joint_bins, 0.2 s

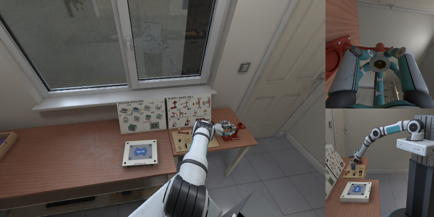R joints 62 96 49 -116 72 -163, 225 -758 864, -51 -86 0, -64 38 67, 45, tips 0 -30 146, 28 -9 146, 18 24 146, -18 25 146, -29 -9 145. Torso joints 777. Base. Camera 7 130 1731, 58 -47 -67, -63 -78 0

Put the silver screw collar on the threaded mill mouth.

129 130 124 128 126 126 49 128 128 128 128 128 128 128 128 128 128 128 128 128 128 128 128 128 128 128
